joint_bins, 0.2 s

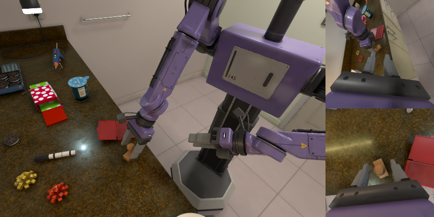R joints 137 -15 1 108 138 4 66, 566 -206 962, 45 -11 -88, -23 -97 0, 60. L joints 115 45 54 122 -43 -11 76, 452 -18 1079, 20 -83 -52, -52 36 -77, 26. Torso joints 825. Camera 808 93 1525, -60 -43 -68, -64 76 9

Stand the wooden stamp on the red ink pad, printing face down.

128 128 128 128 128 128 128 66 128 128 128 128 128 128 128 71 128
